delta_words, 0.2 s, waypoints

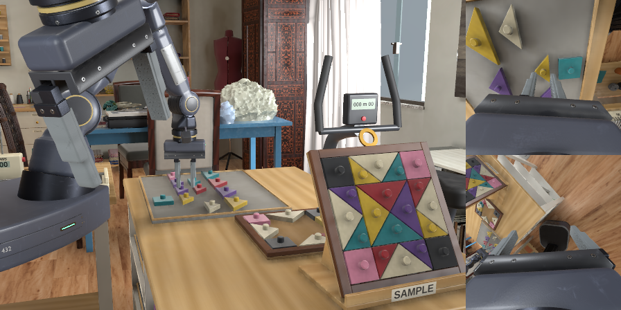R -104 72 464, 19 92 34, -41 39 -82, 110. L -135 335 1327, 0 100 1, -100 0 -6, 28. Base. Camera 1197, 0 19 98, 100 1 0

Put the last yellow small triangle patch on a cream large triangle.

R right 0 L right 0 tipaway 0 B500500500
